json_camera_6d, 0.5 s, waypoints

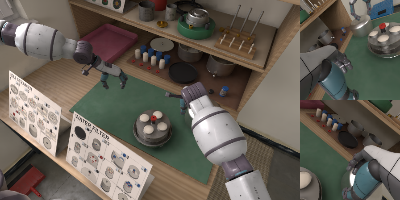R 175 34 921, -4 64 77, 31 -72 62, 50, tips 21 23 153, 34 93 154, 9 93 154. L -200 -81 1011, -3 63 78, -98 14 -16, 63, tips 21 -16 153, 34 -100 155, 9 -100 155. Base. Camera 926, 3 -63 -77
{"right": {"position": [0.175, 0.034, 0.921], "rotation": [-0.949, -0.266, 0.169, 0.313, -0.722, 0.617], "gripper": 0.050, "thumb": [0.021, 0.023, 0.153], "index": [0.034, 0.093, 0.154], "middle": [0.009, 0.093, 0.154]}, "left": {"position": [-0.200, -0.081, 1.011], "rotation": [0.207, 0.766, -0.608, -0.978, 0.140, -0.157], "gripper": 0.063, "thumb": [0.021, -0.016, 0.153], "index": [0.034, -0.100, 0.155], "middle": [0.009, -0.100, 0.155]}, "base": [0.000, 0.000, 0.000]}

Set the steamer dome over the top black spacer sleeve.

{"right": {"position": [0.323, 0.007, 0.958], "rotation": [-0.972, -0.199, 0.121, 0.231, -0.749, 0.621], "gripper": 0.050, "thumb": [0.021, 0.022, 0.153], "index": [0.034, 0.093, 0.154], "middle": [0.009, 0.093, 0.154]}, "left": {"position": [-0.200, -0.081, 1.011], "rotation": [0.207, 0.766, -0.609, -0.978, 0.139, -0.157], "gripper": 0.064, "thumb": [0.021, -0.016, 0.153], "index": [0.034, -0.100, 0.155], "middle": [0.009, -0.099, 0.155]}, "base": [0.000, 0.000, 0.000]}
